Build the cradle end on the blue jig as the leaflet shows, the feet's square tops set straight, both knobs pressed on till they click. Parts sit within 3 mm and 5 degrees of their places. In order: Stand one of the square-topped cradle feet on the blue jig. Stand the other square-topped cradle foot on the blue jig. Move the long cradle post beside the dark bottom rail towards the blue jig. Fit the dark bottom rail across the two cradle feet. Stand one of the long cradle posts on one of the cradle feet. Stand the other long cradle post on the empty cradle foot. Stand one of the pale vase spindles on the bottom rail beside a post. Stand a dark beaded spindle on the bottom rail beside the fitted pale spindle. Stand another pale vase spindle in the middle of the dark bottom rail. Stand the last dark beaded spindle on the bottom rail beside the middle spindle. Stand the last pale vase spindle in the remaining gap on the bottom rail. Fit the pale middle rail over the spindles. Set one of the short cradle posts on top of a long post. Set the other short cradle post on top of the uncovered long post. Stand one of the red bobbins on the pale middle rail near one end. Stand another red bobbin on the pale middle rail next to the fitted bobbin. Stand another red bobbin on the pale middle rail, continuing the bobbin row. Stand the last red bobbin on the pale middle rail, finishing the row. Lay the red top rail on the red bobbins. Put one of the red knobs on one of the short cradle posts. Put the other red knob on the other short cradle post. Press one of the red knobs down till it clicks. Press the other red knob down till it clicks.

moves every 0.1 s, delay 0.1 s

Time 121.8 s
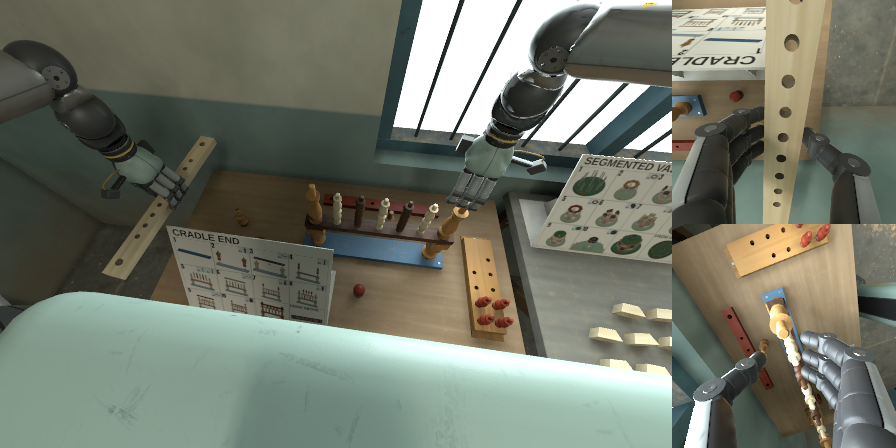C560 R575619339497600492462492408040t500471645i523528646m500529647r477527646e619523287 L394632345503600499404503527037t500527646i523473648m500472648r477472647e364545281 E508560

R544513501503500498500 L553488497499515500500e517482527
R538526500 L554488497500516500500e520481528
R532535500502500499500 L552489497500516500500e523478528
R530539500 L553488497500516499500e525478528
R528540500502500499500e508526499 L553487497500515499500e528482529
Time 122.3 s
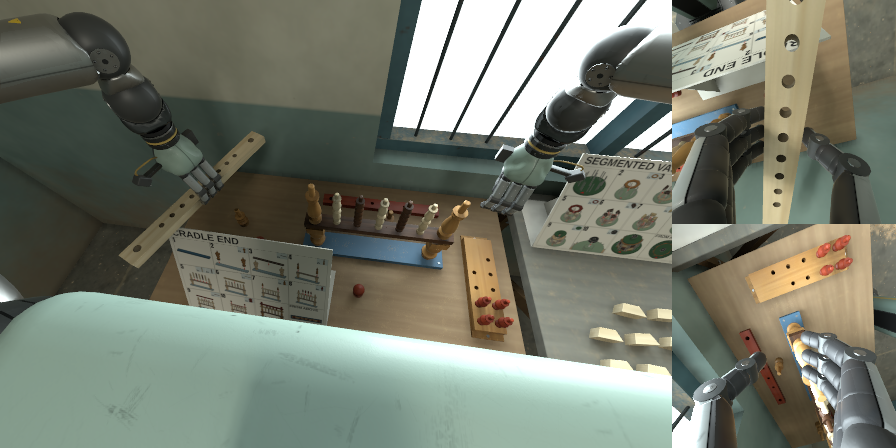C560 R597628340499600496462496408040t500471645i523528646m500528646r477528646e627528280 L420625345501600498415502553037t500527646i523473648m500472648r477472647e372535294 E508560

R527539500502500499500e507527499 L552488497500516499500e531485529
R527538499502500499500e505526499 L553488497500516499500e535484529
R524534500502500499500e504525499 L553488497500516500500e539478527
R519527500e503520500 L553488497500516500500e542478525
R514519499 L552489497500516500500e543484524
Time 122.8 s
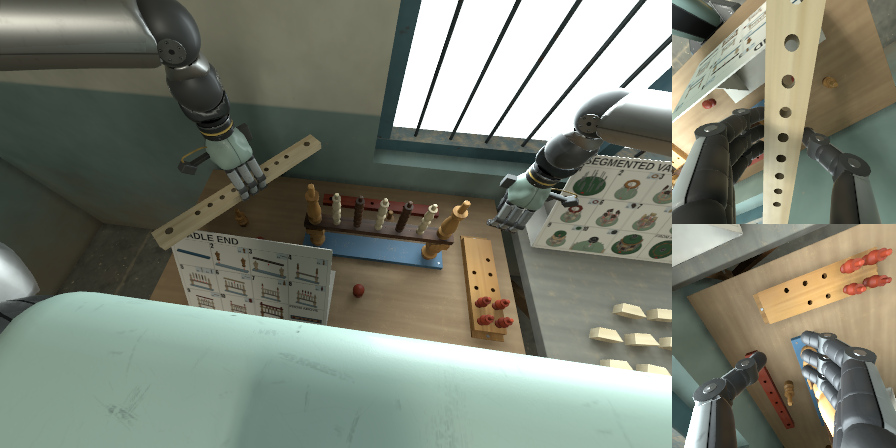C560 R611649340500600498462498408040t500471645i523528646m500528646r477528647e630542278 L449619344501600498434502575037t500527646i523473648m500472648r477472647e389524308 E508560

R507509499 L552492497500516499500e543490522
L552495497500516499500e545493521
L552496497500516499500e548494519
L552495497500516499500e548495516
L553495497500516499500e550497513
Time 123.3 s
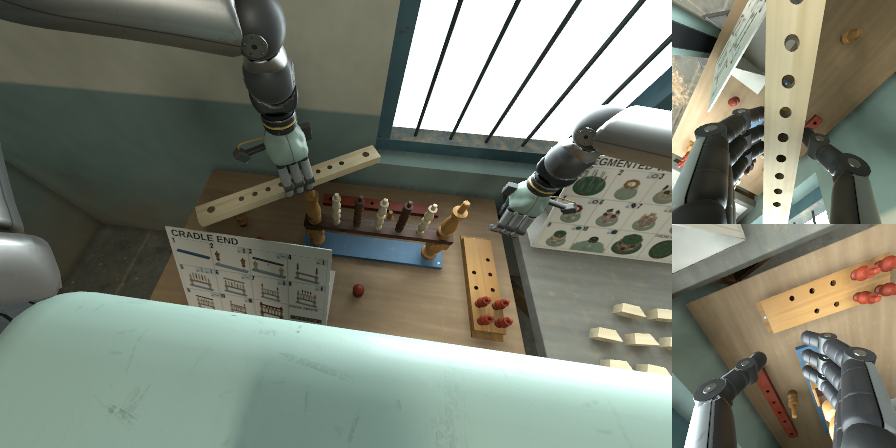C560 R615655340500600499462499408040t500471645i523528646m500528646r477528646e631545278 L477616344500600497460502592037t500527646i523473648m500472648r477472647e413518320 E508560

L552496497500516500500e550497510
L552496497500516500500e552498507
L552495497500516499500e552498503
L551495497500516499500
L549496497500515499500
